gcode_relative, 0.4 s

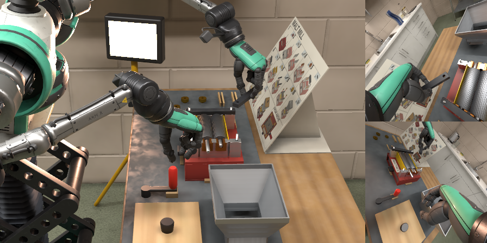R 415 -270 203, 0 0 -100, 82 57 0, 18, tips 15 31 124, 23 63 125, 6 64 125, -10 40 66, -21 39 60. L 612 53 189, 0 0 -100, -81 58 0, 4, tips 15 -34 124, 15 -61 125, 7 -45 63, -10 -42 56, -22 -42 51. Base. Camera 385 -1299 858, 3 87 -49, 100 -4 0

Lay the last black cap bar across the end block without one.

T1 G91 G1 X0.0 Y0.0 Z0.0 A0.0 B0.0 C0.0 S18.3
T2 G91 G1 X-22.3 Y-41.7 Z22.6 A0.0 B-0.2 C-15.6 S0.0
